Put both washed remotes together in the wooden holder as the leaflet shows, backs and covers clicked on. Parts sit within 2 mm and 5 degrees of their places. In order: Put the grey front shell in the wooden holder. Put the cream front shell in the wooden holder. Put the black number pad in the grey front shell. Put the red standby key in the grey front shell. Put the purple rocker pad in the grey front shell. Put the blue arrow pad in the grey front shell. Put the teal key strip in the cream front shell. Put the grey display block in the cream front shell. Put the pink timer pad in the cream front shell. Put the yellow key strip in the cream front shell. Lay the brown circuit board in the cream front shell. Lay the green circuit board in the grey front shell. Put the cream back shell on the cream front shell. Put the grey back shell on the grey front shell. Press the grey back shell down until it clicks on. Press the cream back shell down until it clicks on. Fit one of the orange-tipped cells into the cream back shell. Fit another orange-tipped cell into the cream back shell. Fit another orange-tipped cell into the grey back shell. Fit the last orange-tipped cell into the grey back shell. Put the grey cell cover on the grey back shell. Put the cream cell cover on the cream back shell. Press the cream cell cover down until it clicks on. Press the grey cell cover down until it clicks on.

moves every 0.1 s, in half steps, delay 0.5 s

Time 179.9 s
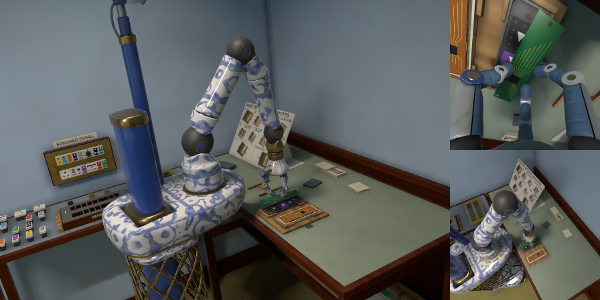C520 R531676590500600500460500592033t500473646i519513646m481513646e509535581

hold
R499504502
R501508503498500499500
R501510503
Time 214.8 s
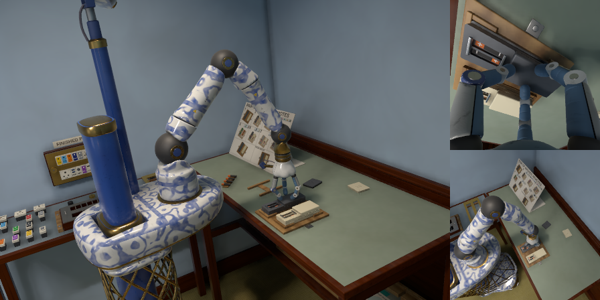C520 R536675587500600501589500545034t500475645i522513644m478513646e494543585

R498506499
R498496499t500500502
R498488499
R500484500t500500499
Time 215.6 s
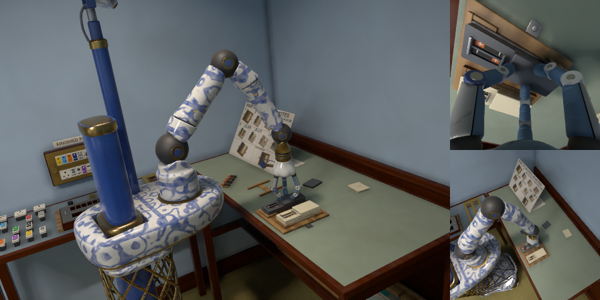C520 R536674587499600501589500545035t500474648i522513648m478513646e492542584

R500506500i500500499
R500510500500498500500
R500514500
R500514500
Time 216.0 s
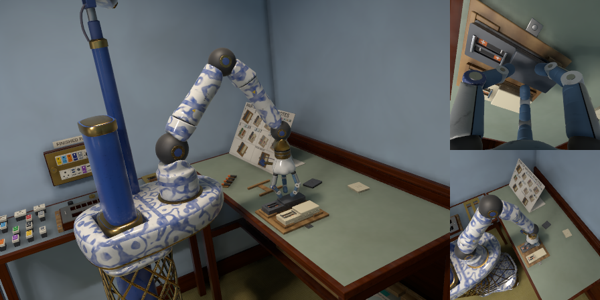C520 R536672587500600500589500545035t500474647i522512647m478513646e491541584

R500516500
R500518500
R501526498i501501501
R500534500i502501502
R500540500
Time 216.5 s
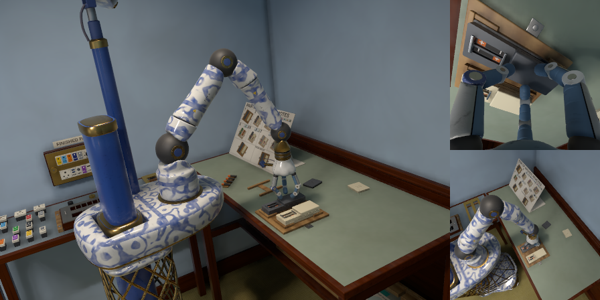C520 R536674587500600500589500546035t500474647i522512646m478513646e493542585

R500546500
R500546500i502500504
R506502502500500500500
Rt500499503i502500505m500500501
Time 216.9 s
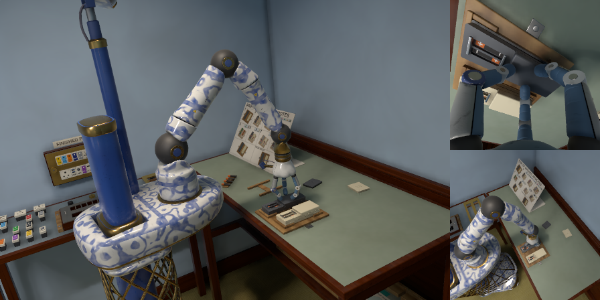C520 R536675587500600500589500546034t500475646i521513645m478513646e494543584

R502506501i503501504
Rt500501500
Rt500500499i503502503
R499508497i504503503
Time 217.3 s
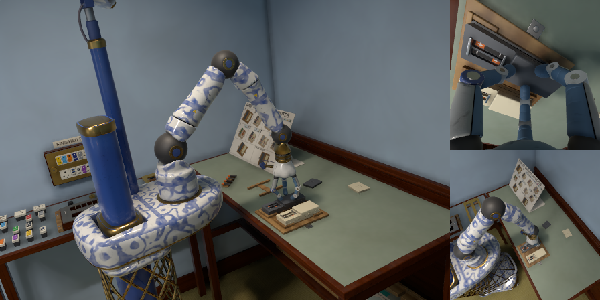C520 R536675587499600501589501546034t500475645i521513644m478513646e494543584

R499506497
R498504499i504503502
R498502499i504503502
hold
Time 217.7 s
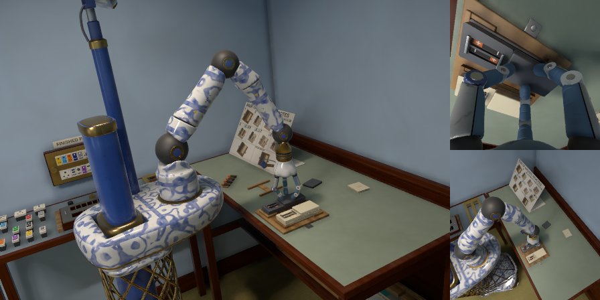C520 R537675588499600502589500546034t500475647i521511647m478513647e493543583

R500500500i504503501
R500498500i504503501
R498494499i504503500
R496490498496502498500
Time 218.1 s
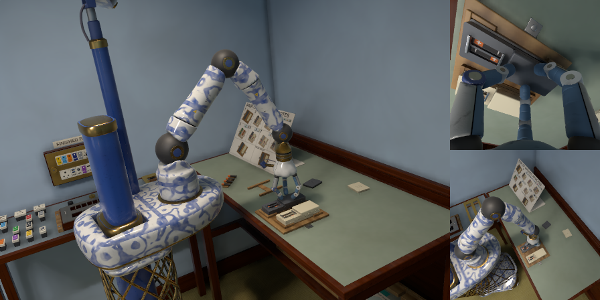C520 R537675588499600502589500546034t500475647i521512648m478513647e493542583

R496488498i499499499
Ri497498499
Ri497498499
R500500500
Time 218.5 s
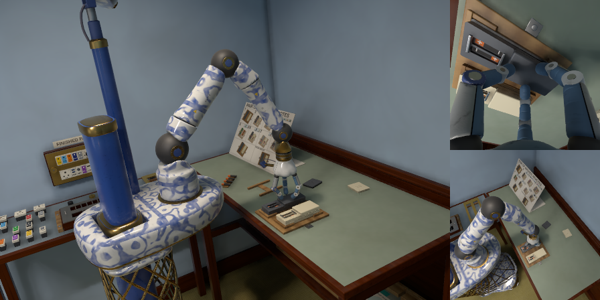C520 R537674588499600501589500546037t500475647i525515648m478513647e493542584

hold
Rt500499500m499500500
R497500497t500493500i505503500m494503500
R490500494t500488500i510506500m490506500
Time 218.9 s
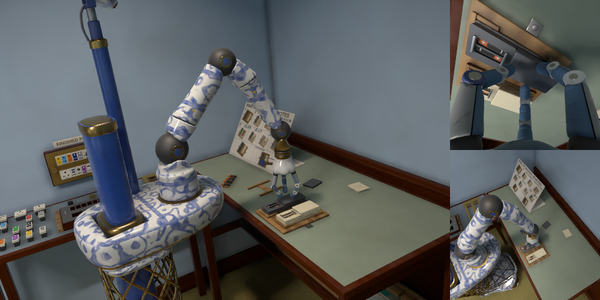C520 R536672587500600500589500545036t500475646i523513647m478513647e491541584

R482500490t500484500i514508500m486508500
R479500489t500487500i512507500m488507500
R475500487501502503500
R470500483
R468500482
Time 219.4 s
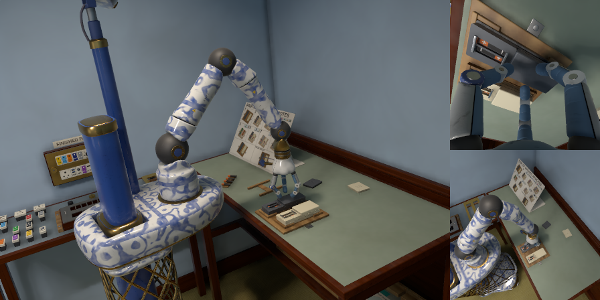C520 R535672587500600500589500545046t500468647i526516647m473515647e491540584

R470498483502502501500
R472500484
R474500485
R479500489502500501500
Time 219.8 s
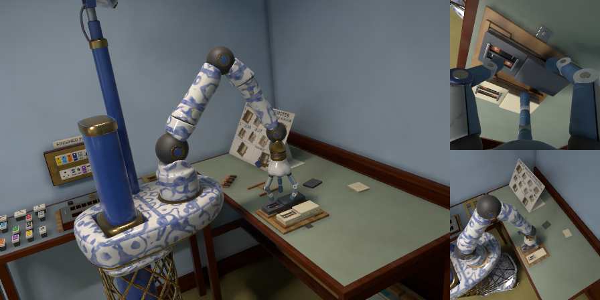C520 R530672584499600500590501544072t500456647i538522647m462522647e489538582

R484500491
R490500494
hold
hold
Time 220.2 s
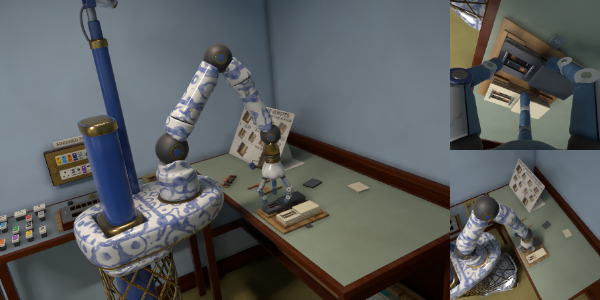C520 R524672581499600501590501543073t500456647i538522647m462522647e487536579

hold
R500508500
R500516500
R501526498
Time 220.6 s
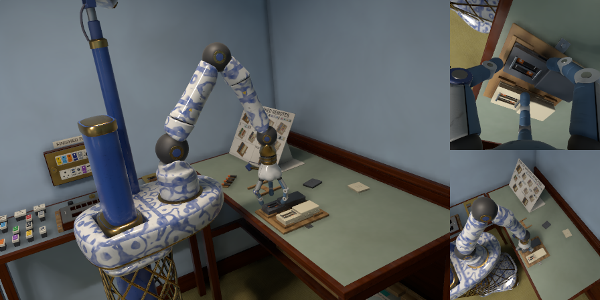C520 R522672579498600502590501543073t500456647i538522647m462522647e487535577

R501532498
R500528500
R500518500
R500508500
R500504500
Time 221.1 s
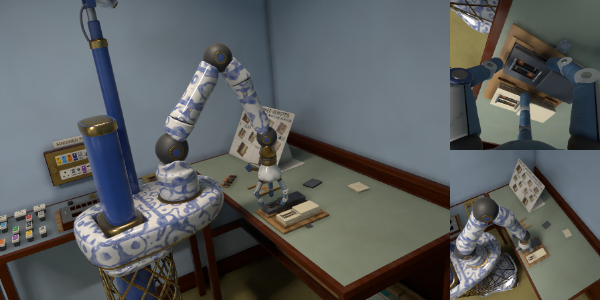C520 R522675579498600502590501543073t500456647i538522647m462522647e490537577

hold
Rt500503500i497498500m503498500
Rt500508500i492495500m508496500
Rt500502500i498499499m502499499
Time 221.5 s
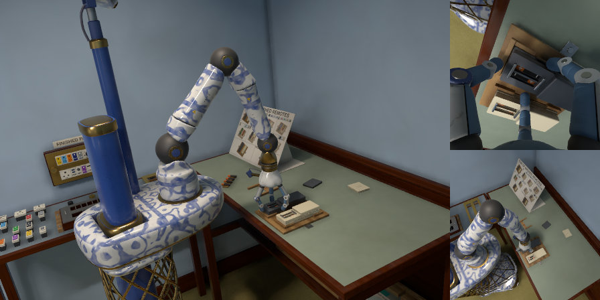C520 R522680579498600502590501543073t500456647i538522647m462522647e493540577

Rt500505499i494496498m506496498
Rt500508498i490494497m510494497
Rt500510498i488493497m512493497
hold
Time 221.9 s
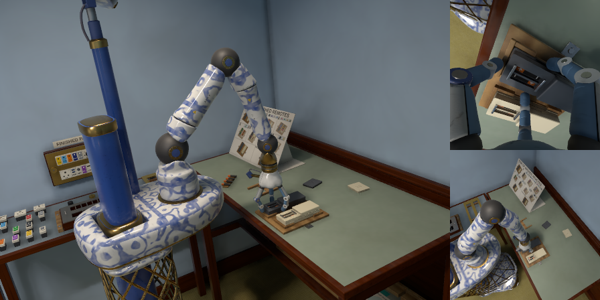C520 R522680579498600502590501543070t500457647i537522647m463521647e494540577

hold
hold
R500498500m511495498
R500496500
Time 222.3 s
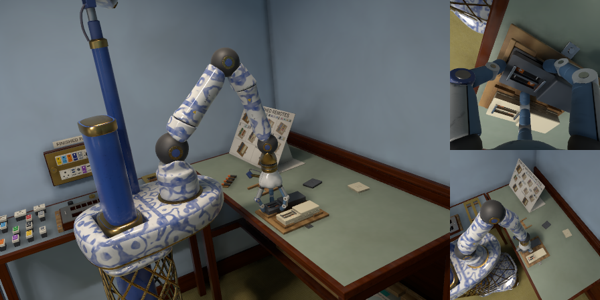C520 R522680579498600502590501543060t500462646i533518646m467518646e494540577

R500494500
R500494500
R500492500
R500490500
R500488500
R500488500
R500492500
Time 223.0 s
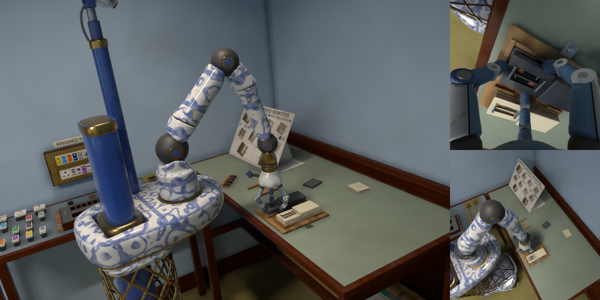C520 R522679579498600502590501543059t500462646i533518646m467519646e493540577

R500496500
hold
hold
R497504501499500497500
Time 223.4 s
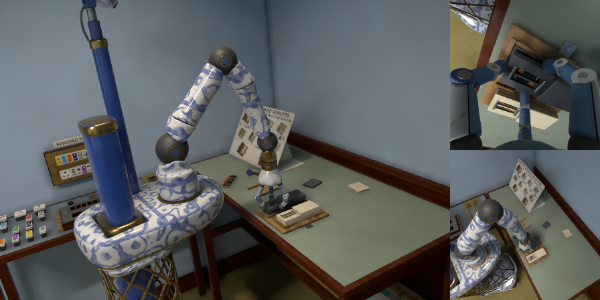C520 R522677579498600502590501543059t500462646i533518646m467519646e491538577

R495510502497500497500i489496498
R495512502496498494500
R495510502496498494500
hold
hold
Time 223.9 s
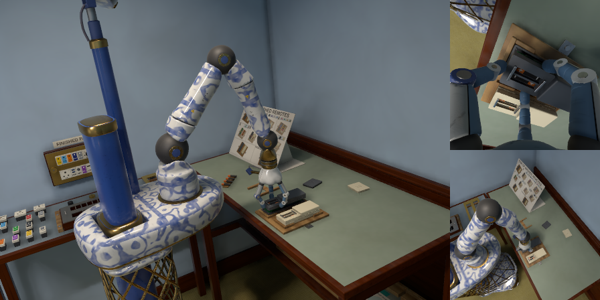C520 R522676579498600502590501543059t500462646i533518646m467519646e491538578

R500500500i489494497m512495497
hold
hold
R500502500498500499500
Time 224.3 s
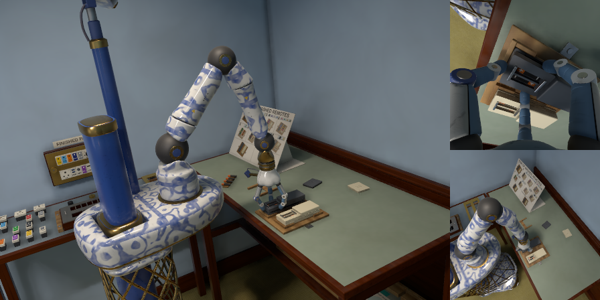C520 R521679580502600499590499544059t500462646i533519646m467519646e491539580

R500504500
R500504500498498499500
R500502500
R500502500
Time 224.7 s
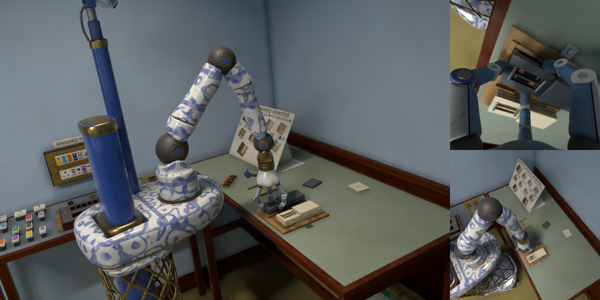C520 R521679580502600499590499544059t500462646i533519646m467519646e491539580

R500502500
R500502500
R500502500
R500502500
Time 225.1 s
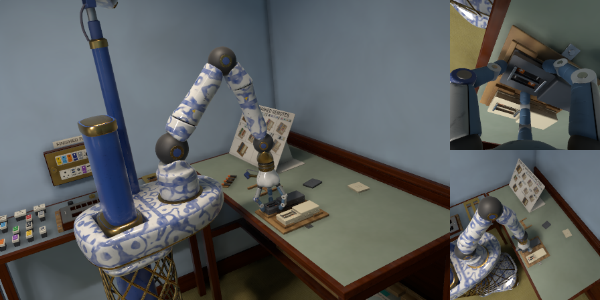C520 R521680580503600498589499545059t500462646i533519646m467519646e491540581

R500502500
Rt500506499i488495497m512495497
hold
hold
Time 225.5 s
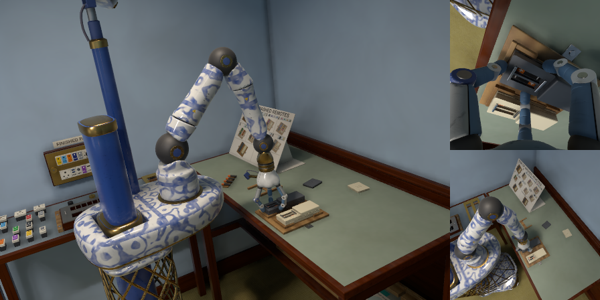C520 R521680580502600498589499545059t500463646i533519646m467519646e492540581

Rt500503500i494498499m506498499
Rt500500499i500500501m501500500
Rt500499500i501500500m499500500
Rt500499500i501501500m499501500
Rt500498500i501501499m498501500
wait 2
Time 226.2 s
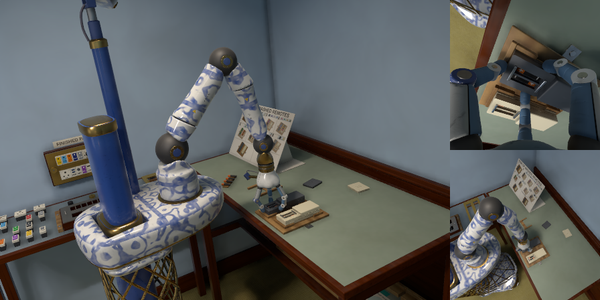C520 R521681580503600498589499545060t500462647i533519647m467519646e492540581

hold
Ri501500500
hold
hold
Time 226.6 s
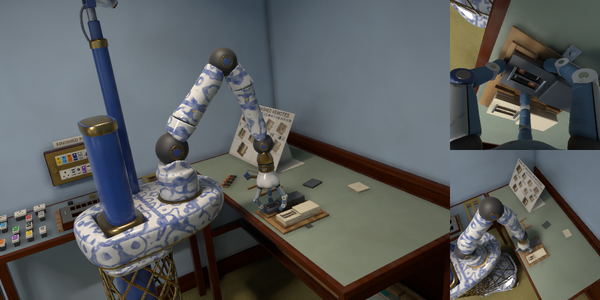C520 R521681580503600498589499545064t500460646i535520646m465520647e492540581

R500490500
R500482500
R499478502
R500478500
R500476500
R500478500t500502500i498499500m502499500
R507486503t500508500i493496500m507496500
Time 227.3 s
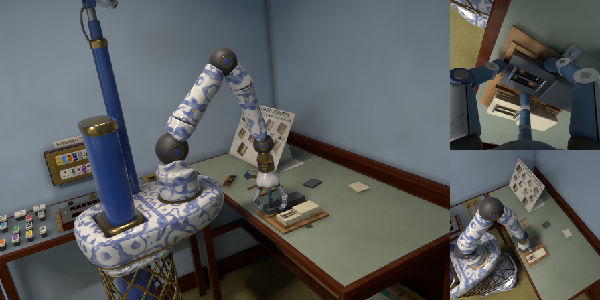C520 R521679580503600498589499545066t500459646i536520646m465520646e490539581

R517494507t500511500i490495500m510494500
R534496517t500511500i490495500m510494500
R548496525501500503500t500501500i499500500m501499500
R554500527503502503500t500504499i495497499m505497498
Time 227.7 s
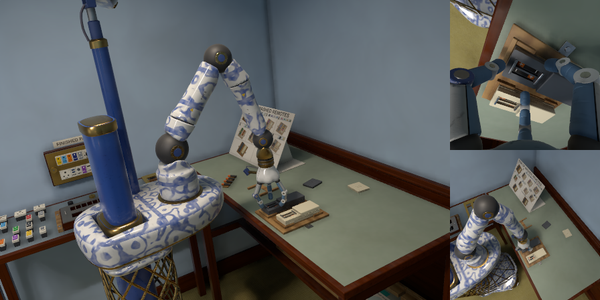C520 R521674580503600498589499545066t500459646i536520646m465520646e486536581

R553504524503502503500t500501500i499499500m502499500
R542504520t500504500i497498500m504498500
R525504513502500501500t500503501i497498501m502499501
R513506505t500502500i497498499m503498499
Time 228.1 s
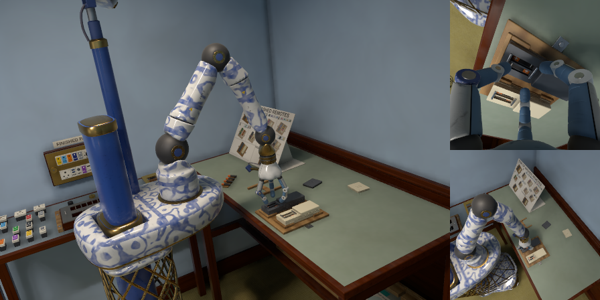C520 R526673582502600498589499545044t500471646i526515646m474515647e487537583

R504510502t500501500i499500500m501499500
R500512500t500502500i498499500m502499500
R500514500t500505498i495497498m506497498
R500514500t500501500i500499500m501500500
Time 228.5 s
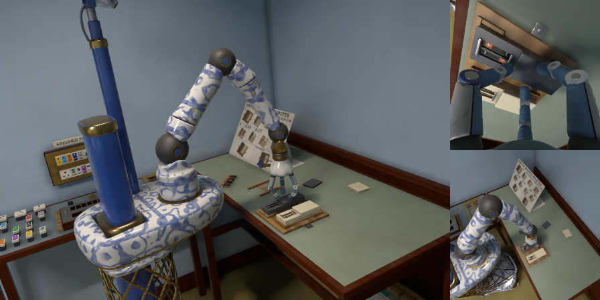C520 R535674587500600499590501544039t500473646i524514646m477513646e492542585

R500520500t500504499i496497499m504497499
R502524501t500506499i494496498m506496498
R502526501t500507498i492495497m508495497
hold
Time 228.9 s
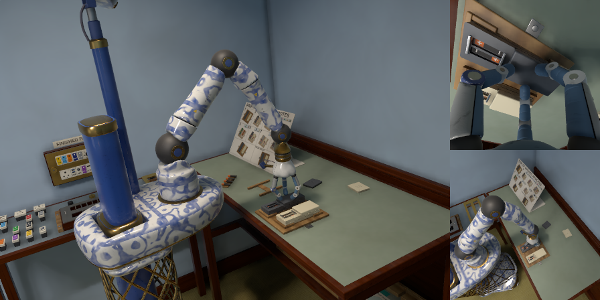C520 R536675587500600500590500544035t500475646i522513646m479512646e493543585

hold
R507512503t500504501i499499500m501499500
R507502503t500502501i502501501m498501501
R507492503t500496503i510506504m489506504
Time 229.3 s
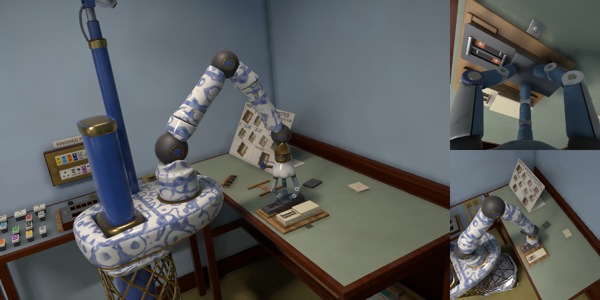C520 R536676587499600499590501544025t500477644i517510644m484510644e494544585

R504484502t500494503
R498482499i507504503
R498490499t500498501
hold
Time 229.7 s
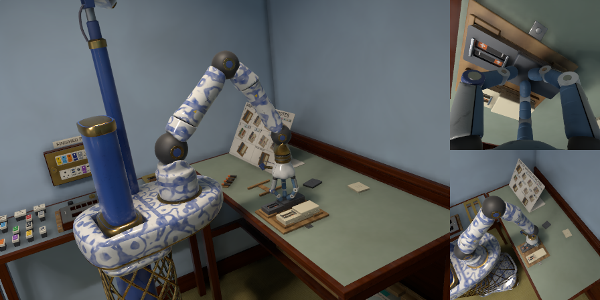C520 R535676587498600499590502544017t500478644i512507642m489507642e494544585

hold
R506498490
R515496476
R527494455
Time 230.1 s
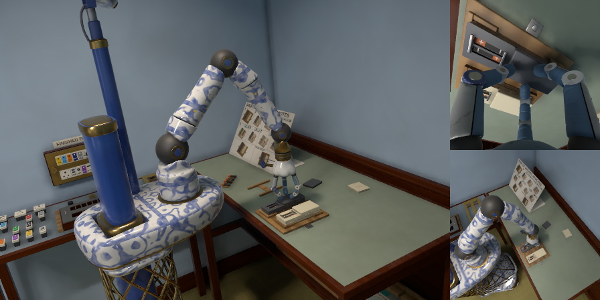C520 R536674587500600500590500544034t500474647i521512646m479512646e492542585

R536494439
R543500429
R542504431
R531506446500498500500
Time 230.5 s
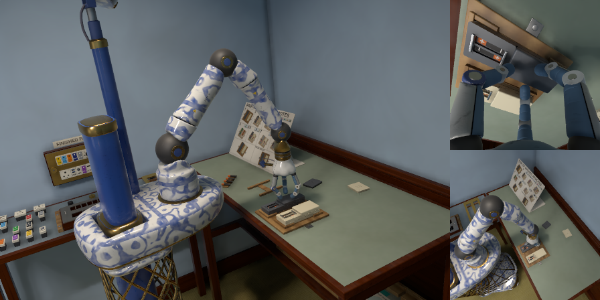C520 R537673586500600500590500544035t500474647i522513646m478513646e493542583

R521504465
R509506484
R502510494
R500514500
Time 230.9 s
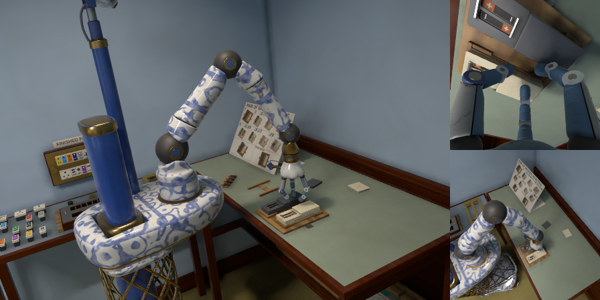C520 R545673573500600500590500544035t500474647i522513646m478513646e498544575

R500514500
R500514500
R502520501
R502524501
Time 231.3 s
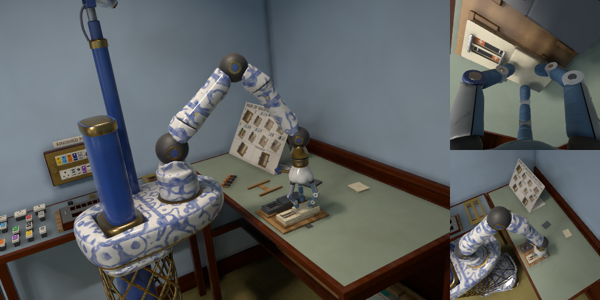C520 R549674567499600500589500545035t500474647i522513646m478513646e500545573

R500526500
R500526500t500504499i495497499m504498499
R500524500t500507498i491495497m509495497
R500516500t500509497i489493496m511494496
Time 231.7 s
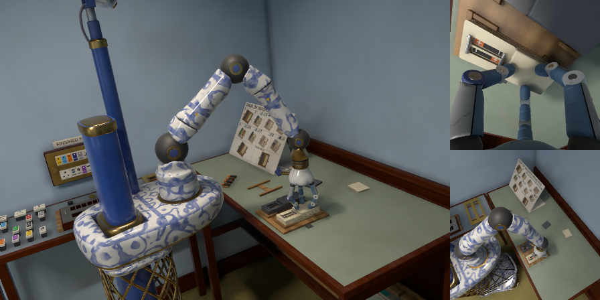C520 R549676567499600500589501545035t500474646i522513646m478513646e501546573

R502506501m508495497
R503492503
R501482503t500494503i509506504m491505504
R500476500
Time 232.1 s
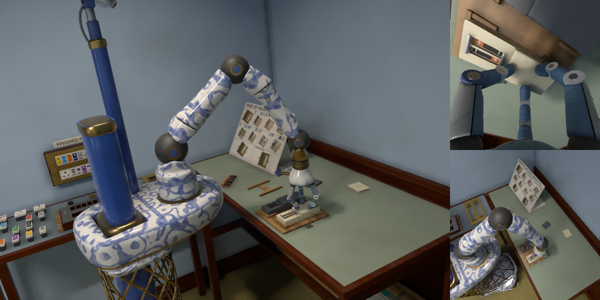C520 R548676567499600500589501545031t500475645i520512645m480512645e502547573

R500480500501500498500
R500490500t500498501
hold
hold
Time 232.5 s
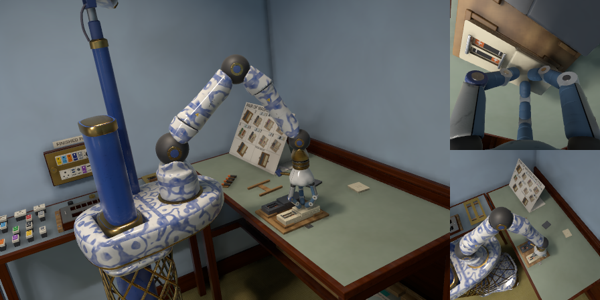C520 R549675567499600500589501545017t500481644i513507643m487508643e500546573

R500490500i501500500
R500480500
R500476500
R500478500
